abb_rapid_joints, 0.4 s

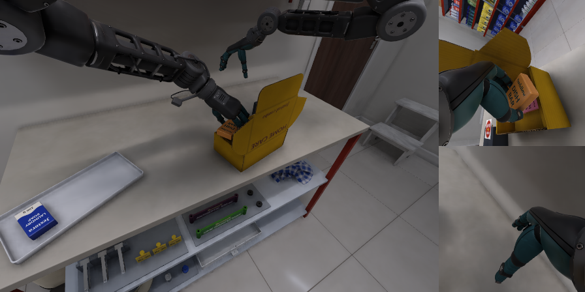R joints -56 15 10 143 10 -49 14, 256 -296 1055, 3 4 -100, 100 -9 2, 96, tips 15 -12 123, 21 106 124, 4 106 125, -13 107 122. L joints 61 21 -120 108 -79 45 57, 129 -33 987, -9 -46 -88, 99 -10 -5, 49, tips 16 -14 124, 21 -78 125, 4 -79 125, -12 -71 122. Torso joints 620. Base. Camera -74 460 1359, 33 -67 -66, -88 -48 5
T_ROB_R: MoveAbsJ [-56.3,15.1,10.0,142.9,10.3,-49.1,14.4], vmax, fine, tool0;
T_ROB_R: g_MoveTo 96.0;
T_ROB_R: Set_thumb [14.9,-12.0,123.1];
T_ROB_R: Set_index [21.1,105.6,124.2];
T_ROB_R: Set_middle [3.9,106.3,125.3];
T_ROB_R: Set_ring [-12.6,106.7,121.6];
T_ROB_L: MoveAbsJ [60.6,20.9,-120.0,107.8,-78.6,45.2,57.2], vmax, fine, tool0;
T_ROB_L: g_MoveTo 48.9;
T_ROB_L: Set_thumb [15.5,-14.4,124.4];
T_ROB_L: Set_index [21.2,-78.1,125.4];
T_ROB_L: Set_middle [3.9,-78.6,125.5];
T_ROB_L: Set_ring [-12.4,-70.9,121.7];
Set_torso [620.0];
Set_base [0.0,0.0,0.0];

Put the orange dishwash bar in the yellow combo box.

T_ROB_R: MoveAbsJ [-56.2,15.1,9.9,142.8,10.4,-49.0,14.4], vmax, fine, tool0;
T_ROB_L: MoveAbsJ [54.4,4.7,-117.2,97.4,-80.3,55.5,55.5], vmax, fine, tool0;
T_ROB_L: g_MoveTo 33.7;
T_ROB_L: Set_thumb [17.6,-47.5,115.5];
T_ROB_L: Set_index [20.6,-56.4,120.5];
T_ROB_L: Set_middle [4.5,-66.1,122.5];
T_ROB_L: Set_ring [-12.4,-70.9,121.8];
Set_base [-0.1,-0.2,0.0];
